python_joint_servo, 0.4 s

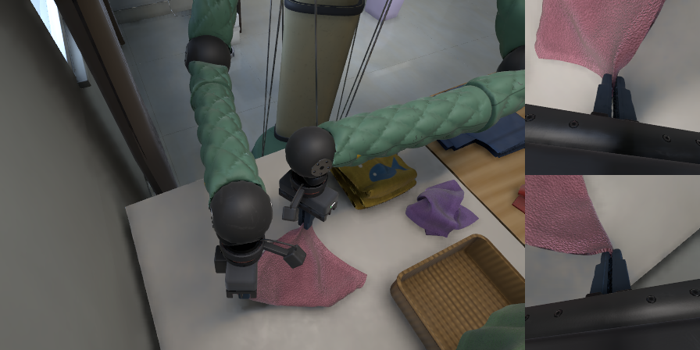R joints 31 9 -22 80 15 -89 -76, 909 -152 135, 28 3 -96, 96 9 28, 2. L joints 47 19 -73 90 39 -91 30, 744 -39 105, 15 9 -98, -56 -81 -17, 5. Torso joints 936. Base. Camera 1041 -117 716, -56 -4 -83, -10 99 2
right.servo_j([0.540, 0.159, -0.378, 1.389, 0.264, -1.556, -1.328])
right.gripper.move(0.002)
left.servo_j([0.828, 0.324, -1.277, 1.565, 0.686, -1.588, 0.521])
left.gripper.move(0.005)
torso.move(0.936)
base.move(0.000, 0.000, 0.000)

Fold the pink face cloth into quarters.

right.servo_j([0.496, 0.203, -0.381, 1.533, 0.314, -1.555, -1.399])
right.gripper.move(0.000)
left.servo_j([0.868, 0.363, -1.308, 1.669, 0.663, -1.663, 0.478])
left.gripper.move(0.004)
